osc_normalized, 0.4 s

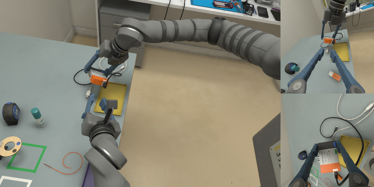R 629 -389 904, 52 1 -85, -79 -36 -49, 64. L 561 -211 951, 39 -85 -35, -86 -21 -46, 24. Camera 400 174 1500, 4 -64 -77, -97 -20 11

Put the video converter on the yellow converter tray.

[-0.064, 0.065, -0.018, -0.091, -0.098, 0.448, 0.16, -0.033, 0.223, 0.028, 0.000, 0.000, 0.000, 0.61]
